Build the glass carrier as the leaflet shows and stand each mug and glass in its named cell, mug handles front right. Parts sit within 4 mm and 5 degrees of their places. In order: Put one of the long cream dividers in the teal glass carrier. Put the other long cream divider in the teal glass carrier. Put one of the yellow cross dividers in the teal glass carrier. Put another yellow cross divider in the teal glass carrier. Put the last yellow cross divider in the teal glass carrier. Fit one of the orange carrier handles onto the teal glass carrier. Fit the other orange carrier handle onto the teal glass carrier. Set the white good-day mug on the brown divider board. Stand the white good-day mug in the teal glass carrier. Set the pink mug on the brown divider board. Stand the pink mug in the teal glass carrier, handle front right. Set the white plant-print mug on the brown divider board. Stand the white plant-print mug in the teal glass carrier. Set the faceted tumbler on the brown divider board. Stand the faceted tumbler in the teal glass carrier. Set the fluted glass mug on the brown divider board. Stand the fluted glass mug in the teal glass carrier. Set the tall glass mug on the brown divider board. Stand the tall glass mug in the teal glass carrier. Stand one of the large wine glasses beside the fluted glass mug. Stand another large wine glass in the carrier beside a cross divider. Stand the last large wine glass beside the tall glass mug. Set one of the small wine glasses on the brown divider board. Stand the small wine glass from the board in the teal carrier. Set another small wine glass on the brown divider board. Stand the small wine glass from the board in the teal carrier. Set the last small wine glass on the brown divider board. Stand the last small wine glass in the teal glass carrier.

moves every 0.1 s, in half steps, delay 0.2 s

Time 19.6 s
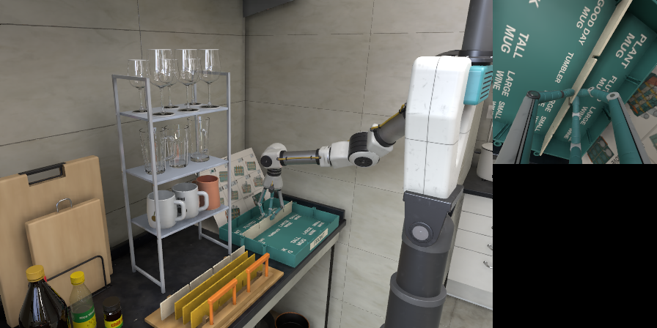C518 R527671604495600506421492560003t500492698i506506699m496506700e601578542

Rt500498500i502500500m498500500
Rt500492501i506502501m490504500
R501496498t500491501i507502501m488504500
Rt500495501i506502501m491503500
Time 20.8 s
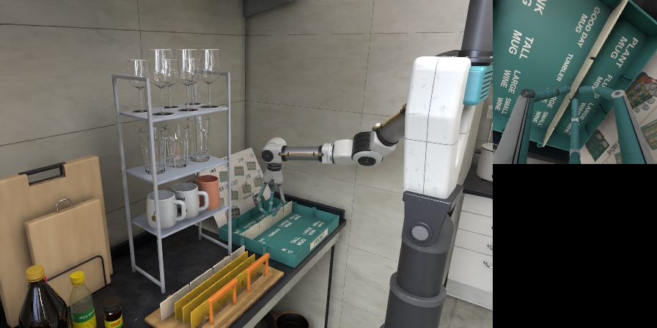C518 R526661601495600506421492560021t500483699i514508699m485509699e607578545

R469454376497498497500
R468458372
R469460370
R467462370498500499500
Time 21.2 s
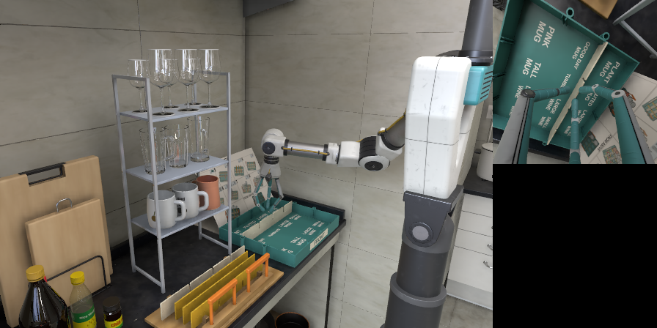C518 R521651579496600505420493560021t500483699i514508699m485509699e609583541

R463466371
R458472372497500497500e463514466
R452480374497498497500
R444488376
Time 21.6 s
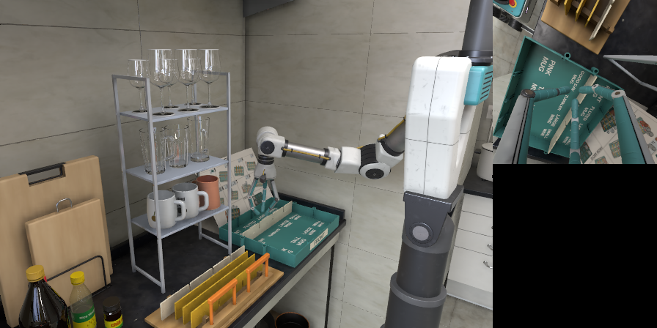C518 R516645559496600505420494560021t500483699i514508699m485509699e606588534

R439498379498498499500
R433508382498498499500
R428518386
R421526391498500499500
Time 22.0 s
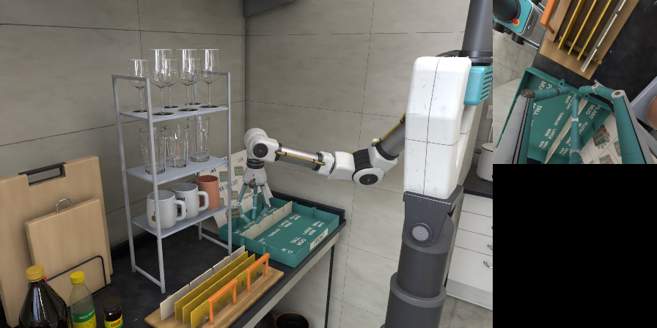C518 R506644538498600503419496559021t500483699i514508699m485509699e596590525

R418534396498500499500
R416538398
R415540401498498500500
R418540404
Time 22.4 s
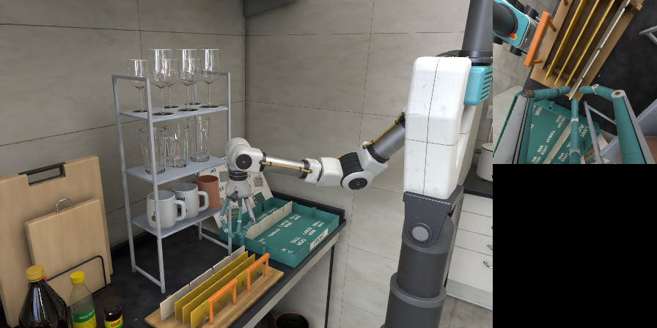C518 R492649519499600502419498559021t500483699i514508699m485509699e582588513

R424538411498498500500
R437532426
R455522447
R474512467
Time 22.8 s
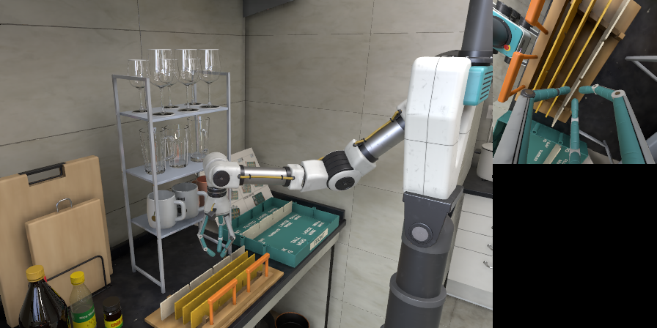C518 R478657503500600500418500558021t500483699i514508699m485509699e568582501

hold
hold
hold
hold
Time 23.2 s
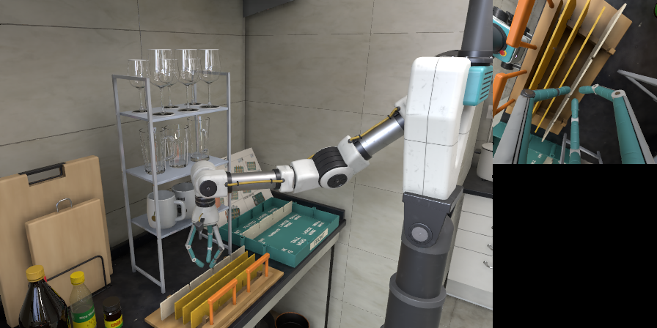C518 R473659497500600500418500558021t500483699i514508699m485509699e565579497

hold
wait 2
R501500498
hold
hold
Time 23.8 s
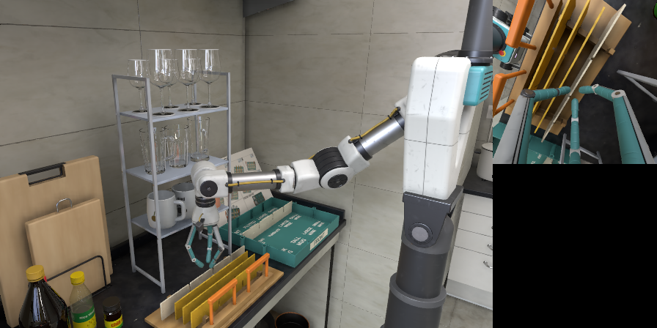C518 R473659497499600500418499558021t500483699i514508699m485509699e565580497

R501498498
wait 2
R501508498
R503520497
R503532497500500498500
R501536498
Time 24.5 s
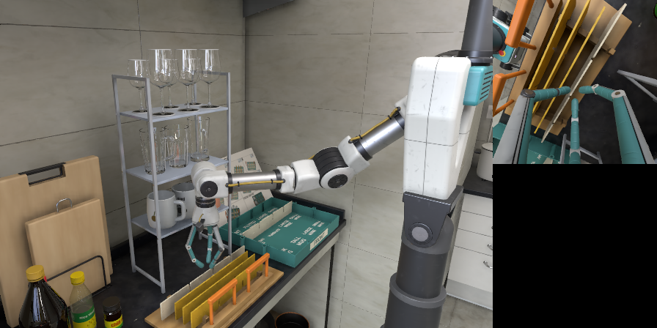C518 R473661497499600500418499558021t500483699i514508699m485509699e565580497

R500530498
R500524498
R500514500
hold
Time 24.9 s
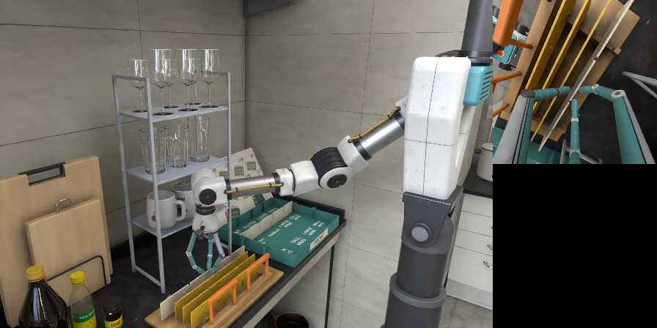C518 R473667497500600500418500558021t500483699i514508699m485509699e564579495

hold
Rt500502500i499499500m502499500
Rt500504500i497498500m504498500
Rm504498500
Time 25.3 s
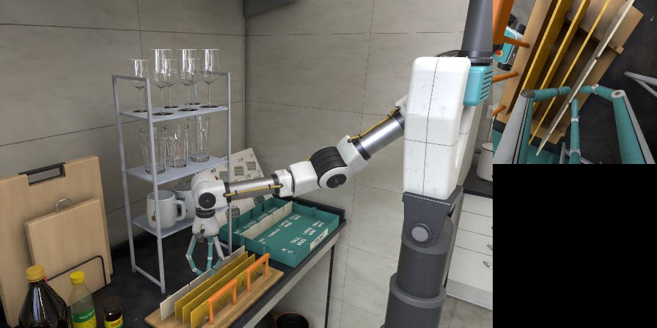C518 R473668497500600500418500558019t500484699i514508699m486508699e563578494

Rt500504500i497498500m504497500
Rt500504500i497498500m504497500
Rt500504500i497498500m504497500
Rt500504500i497498500m504498500
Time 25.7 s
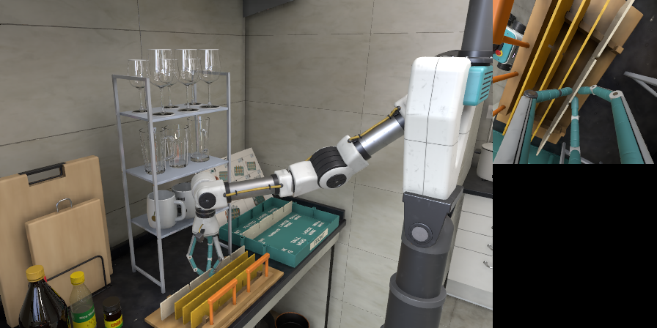C518 R473668497500600500418500558009t500489699i510506699m491505699e563579494

Rt500499500i496498500m505497500
Ri500501500m505497500
Rt500501500i500499500m501499499
Rt500515495i485491493m516490492
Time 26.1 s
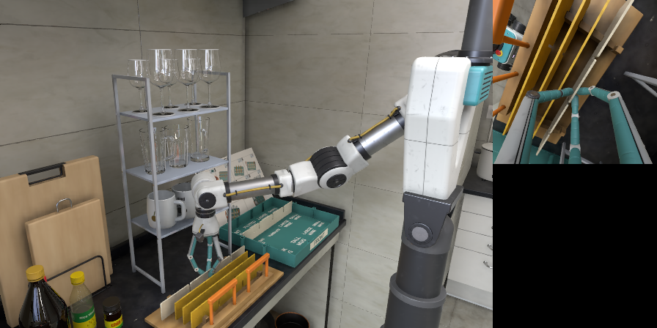C518 R473668497500600500418500558005t500488699i508505699m495503700e563579494

Rt500528488i468481483m531481481
Rt500536481i459476473m541475471
Rt500534482m540475472
Rt500533484i460476474
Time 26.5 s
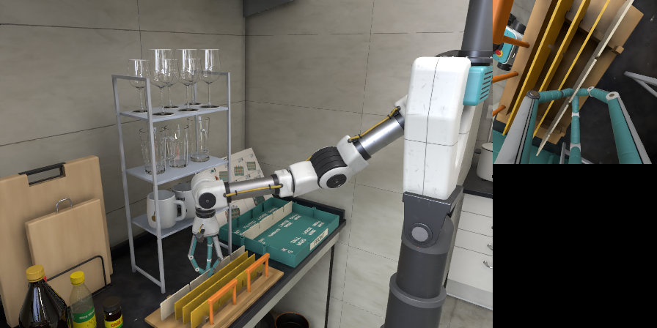C518 R473668497500600500418500558000t500493698i505504698m497504698e563579494

hold
hold
R501476498e501498514
R501454498e507500523
R505420503e512502532
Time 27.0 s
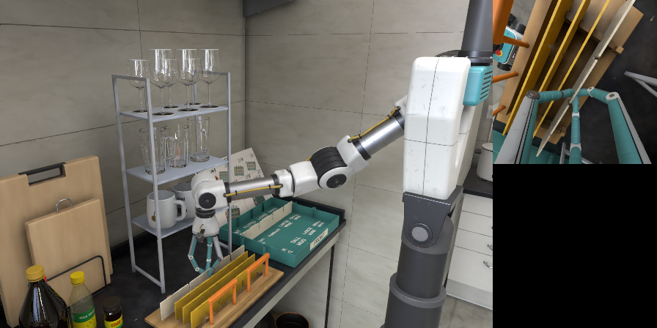C518 R473668497500600500418500558000t500493697i504504698m498504698e563579495

R515400513e517504537
R538406538e537516553
R564432569502500500500
R583458591
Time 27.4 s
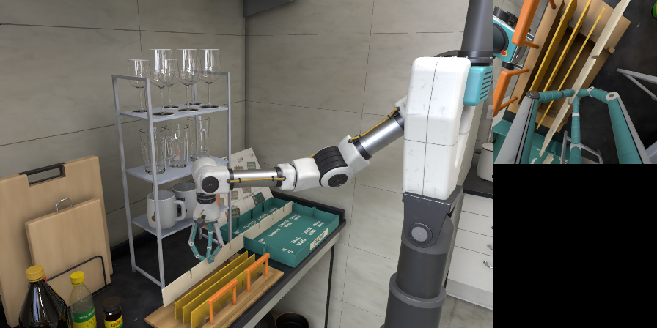C518 R477651501499600500418499558000t500494697i504504698m498504698e568581502

R589466600502498500500
R591472600502498500500
R589474598
R589478598504500499500e577512566
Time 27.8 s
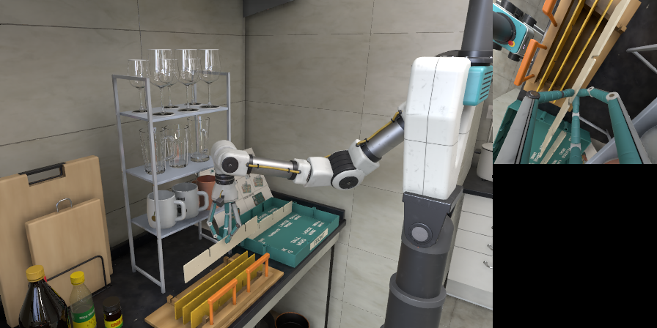C518 R490646517499600501418498557000t500494697i504504698m498504698e582587515

R589482600e577506566
R591486600
R591490600502500500500
R591494600504500499500
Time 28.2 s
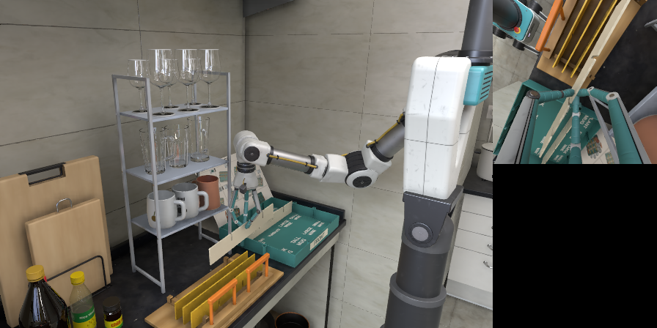C518 R506643535499600503418497557000t500494697i504504698m498504698e596589526

R589498600
R591504600
R591508600502500500500
R591514600504500499500
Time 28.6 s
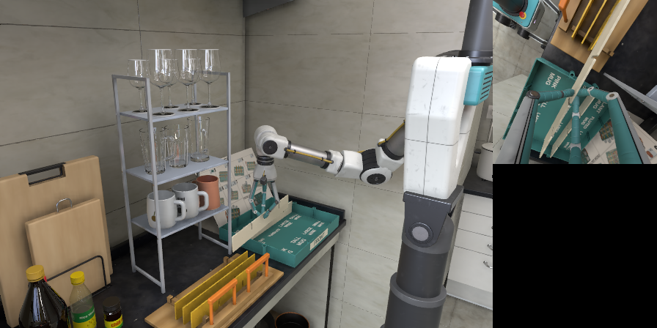C518 R522643554499600504418496557000t500494697i504504698m498504698e611589535

R589514600
R589518600
R589518598504500499500e576474535
R580526588
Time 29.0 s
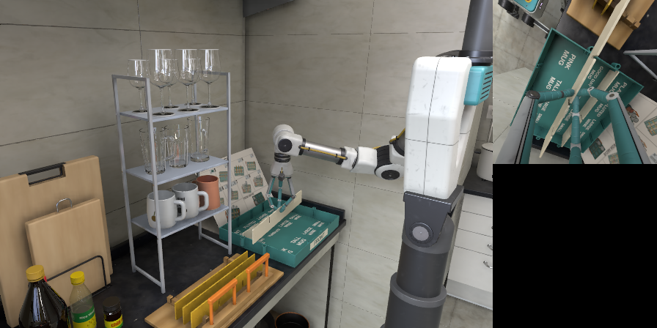C518 R538646572499600506418496557000t500494697i504504698m498504698e625587541

R568532572
R543538543
R519536520
R505522503
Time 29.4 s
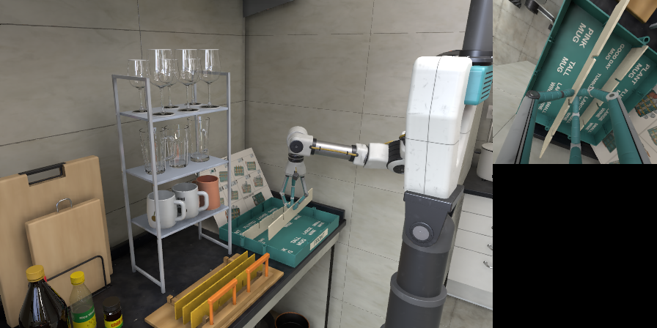C518 R550652586499600507418496557000t500494697i504504698m498504698e635584545

hold
R499500496502500501500
hold
hold
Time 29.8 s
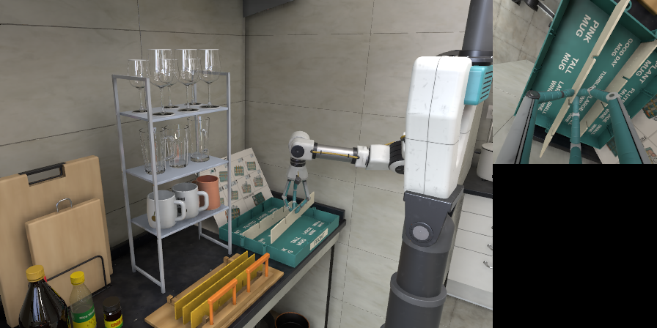C518 R551655587499600507418495557000t500494697i504504698m498504698e635585544

R499496496500502500500
R499498496500506500500
R500498498500508502500
R500498498500508502500
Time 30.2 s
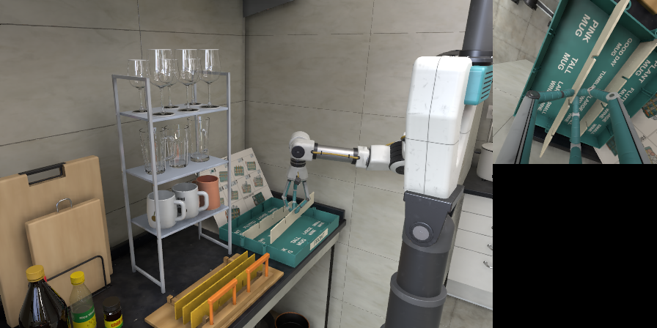C518 R551656587499600507419495558000t500494697i504504698m498504698e635585544

R500498498
hold
hold
hold
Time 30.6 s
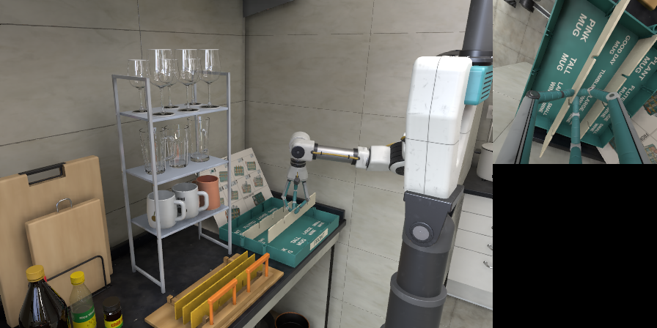C518 R551656587498600507421494561000t500494697i504504698m498504698e635585543

hold
hold
R499496496
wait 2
R499504496
R500514498500502500500
R501522498
R501522498
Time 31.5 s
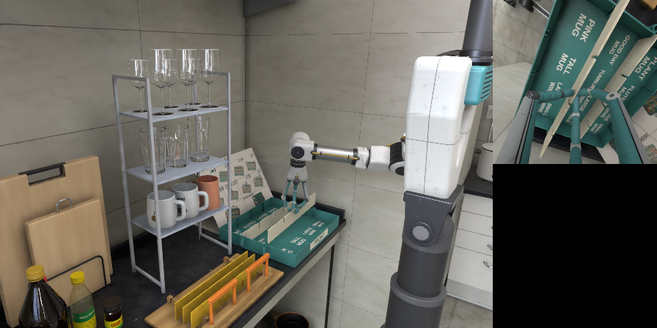C518 R550658587498600507421494561000t500494697i504504698m498504698e635586543

R499514494
R498506492
R499506494
R499510496
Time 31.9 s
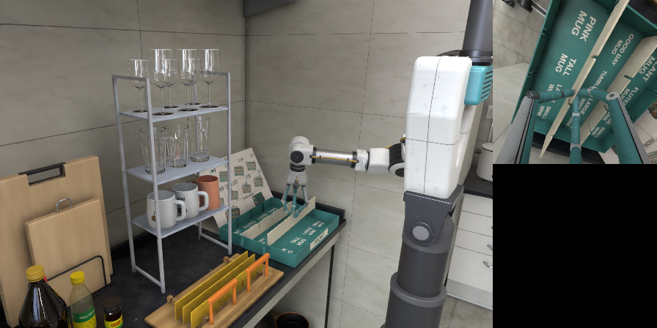C518 R550661587498600507421494561000t500494697i504504698m498504698e635586542

R499514496
R499518496
R499522496499500502500
R501524498497500503500
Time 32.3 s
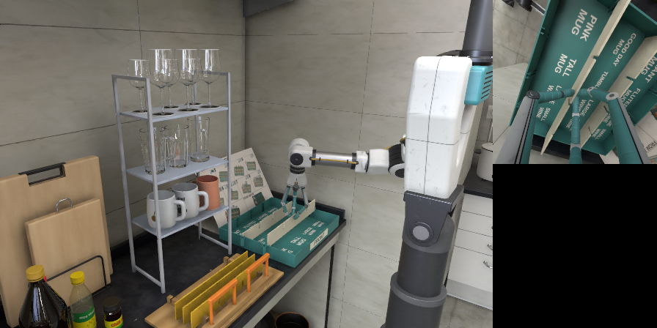C518 R550664587498600507421494561000t500494697i504504698m498504698e634587542

R500528498495500503500
R499528496495500503500
R499526496495500503500
R501520498
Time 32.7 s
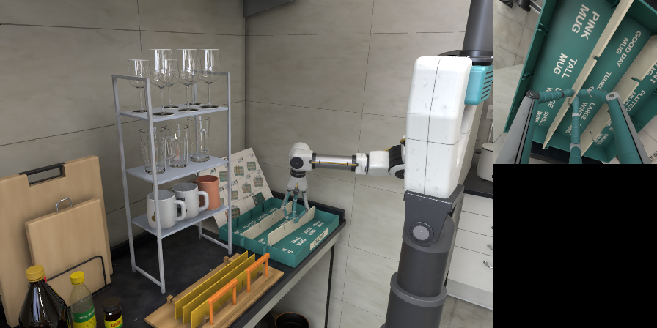C518 R550668587497600505421495561000t500494697i504504698m498504698e634588541

R501512498499500502500
hold
hold
hold
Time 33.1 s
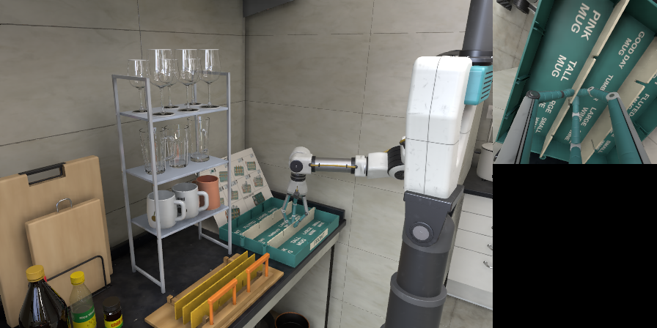C518 R550671587495600503421494562000t500494697i504504698m498504698e634588540

Rt500517493i479487489m521486488
Rt500501500i500500501m500500501
Rt500499500i501500500m499500500
Rt500499500i501500500m499500500
Rt500499499i501500499m499500499
Rt500498499i502501499m498501499
Rt500492501i506503500m490504500
Rt500491502i507503501m488504501
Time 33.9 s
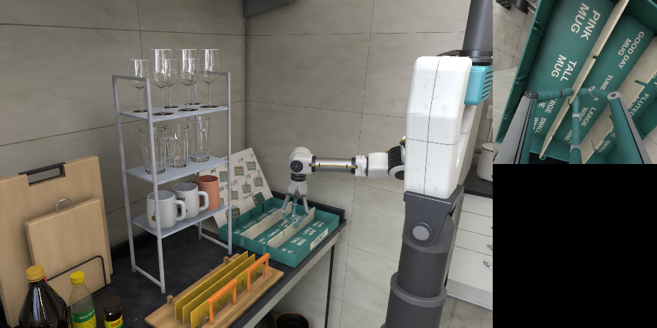C518 R550672587495600503421494562006t500489697i508506698m494506698e634588540

Rt500494502m492502501
Rt500500501i503501501
R501486498t500501500
R501468498
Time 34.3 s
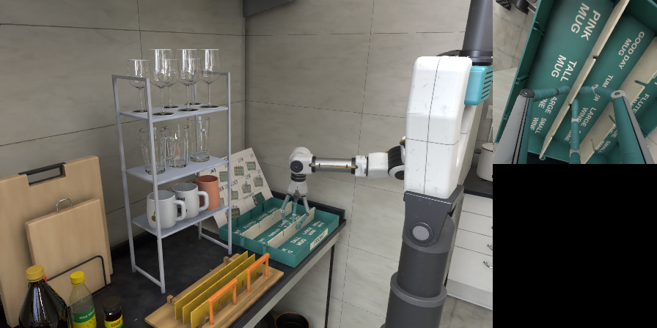C518 R550671587495600503421494562022t500483700i514509699m484509699e634588540

R496444493
R487420480
R470412458
R449424430500498498500
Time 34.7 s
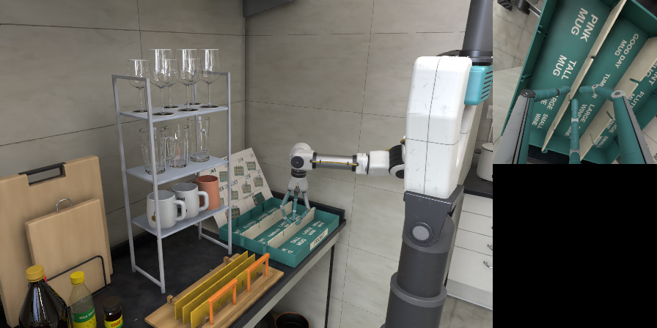C518 R550664586495600503421494562022t500483699i514509699m484509699e635587542

R431442409
R423452399
R422454397500498498500
R424456397
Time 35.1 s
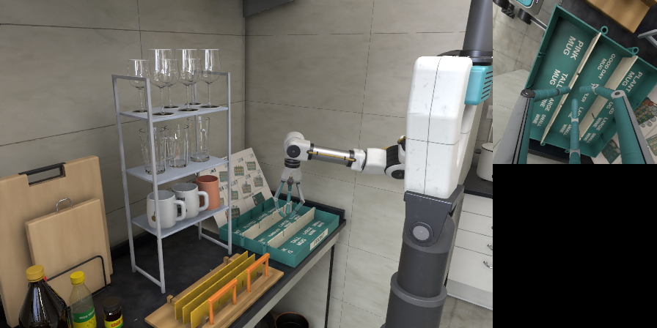C518 R539652573496600503421495561022t500483699i514509699m484509699e628588540

R424460397498498499500
R424468395
R421474393497500497500e423504469
R421482393
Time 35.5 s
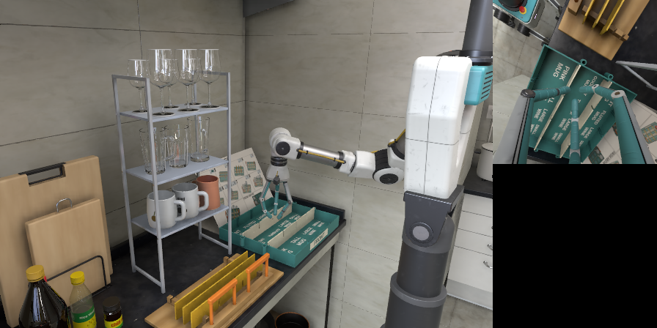C518 R524645552496600502420496560022t500483699i514509699m484509699e616591534

R419492394500498498500
R421502391
R419510392
R421518393498498499500
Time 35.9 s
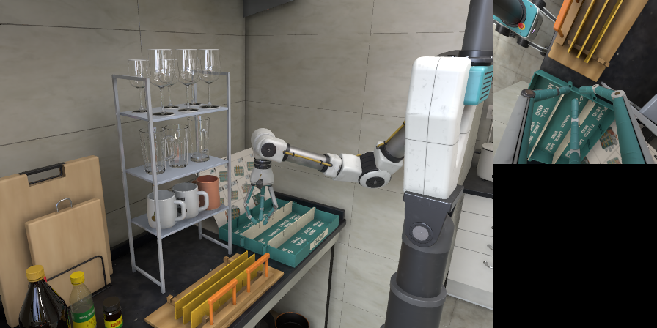C518 R510644534498600502420498559022t500483699i514509699m484509699e602592527

R422526395
R424534397
R424538397
R424540397500498500500
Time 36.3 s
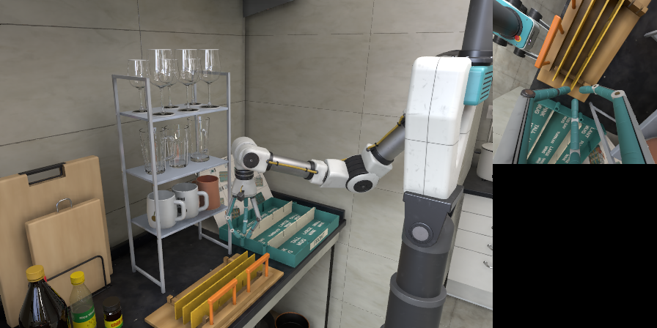C518 R498649517499600500419499559022t500483699i514509699m484509699e588591516

R427538400
R433536407e435472441
R443528425e446472453
R460520446e459478465
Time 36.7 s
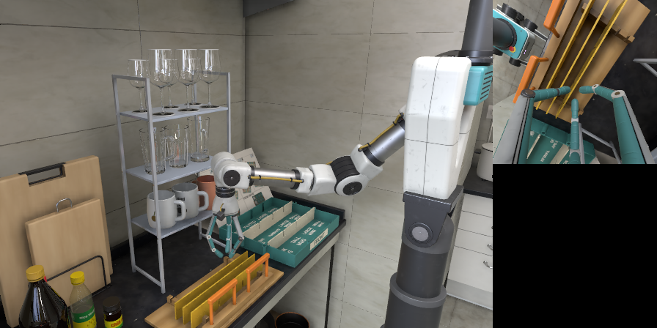C518 R485656500500600500419500558022t500483699i514509699m484509699e576587504

R478512466
R490504484
hold
hold
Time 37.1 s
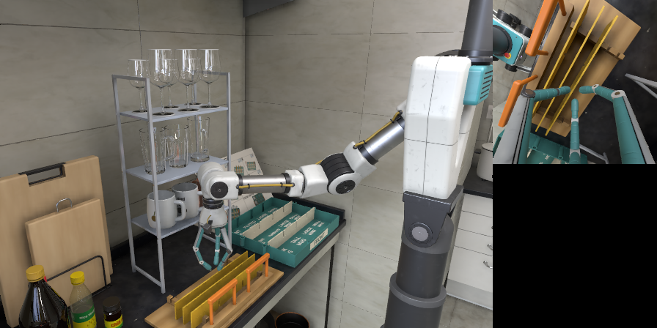C518 R479659493500600500419500558022t500483699i514509699m484509699e571585499

hold
hold
R501498498
hold
R501500498
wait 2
R501498498
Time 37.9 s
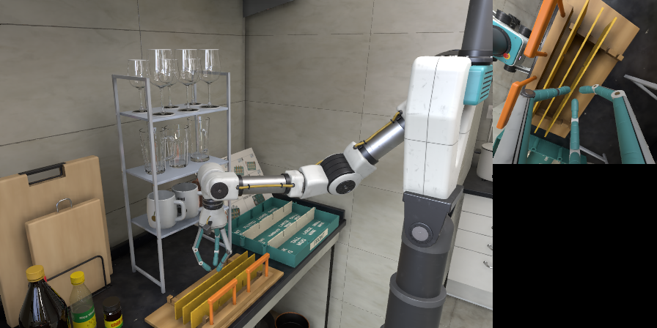C518 R479659493499600500419499558022t500483699i514509699m484509699e571585499

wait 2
R501510498500498498500
R503522497
R503532495
R503536495
R501532498
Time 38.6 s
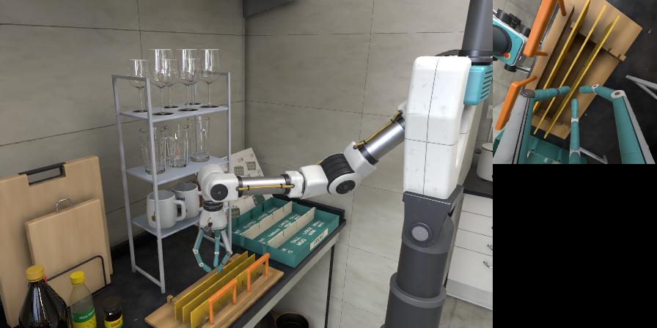C518 R479663493500600500418500557022t500483699i514509699m484509699e571585498

R500526500
R500516500
R500506498
hold
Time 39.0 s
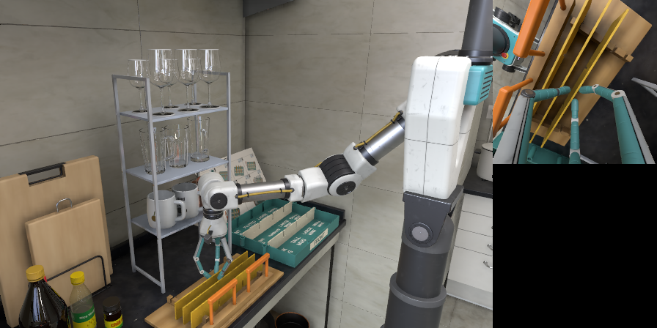C518 R480668493501600500418501558022t500483699i514509699m484509699e570585496

Rt500502500i498498500m502499500
Rt500504500i496497500m504498500
Rt500504500m504498500
Rt500504500i496498500m504498500
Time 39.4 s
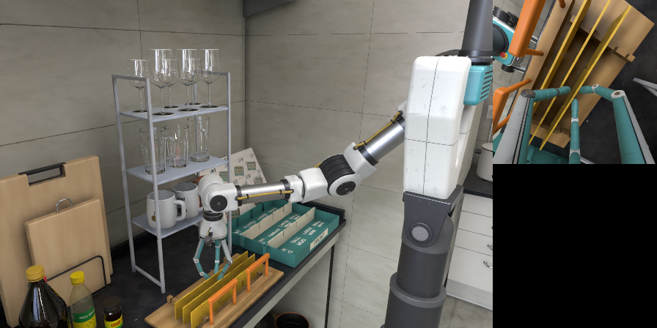C518 R479668493500600500418500557017t500485699i513507700m486508699e570585496

Rt500504500i496498500m504497500
Rt500504500i496498500m504497500
Rt500504500i496497500m504497500
Rt500499500i495497500m504498500
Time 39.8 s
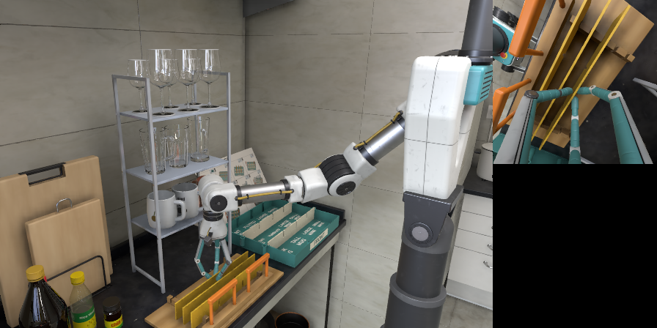C518 R479668493500600500418500557007t500490699i508505700m491505699e570585496

Rt500499500i495497500m505497500
Rm505497500
Rt500508497i491494495m508495496
Rt500522491i474485485m524486486
